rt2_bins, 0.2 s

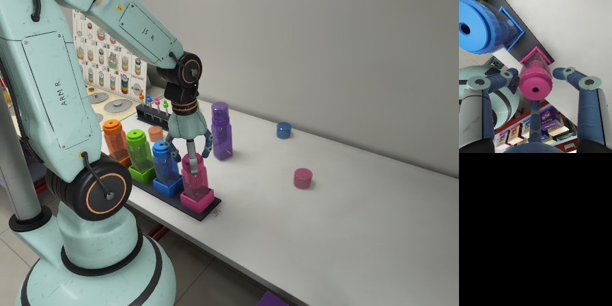R 235 -17 159, 0 1 -100, 30 -95 -1, 65, tips 0 -40 147, 35 20 146, -35 20 146. Base. Camera -244 -507 671, 64 49 -59, 58 -81 -5

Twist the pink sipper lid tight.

0 128 128 128 128 128 128 179 128 138 128 120 123 128 136 124 128 128 128 128
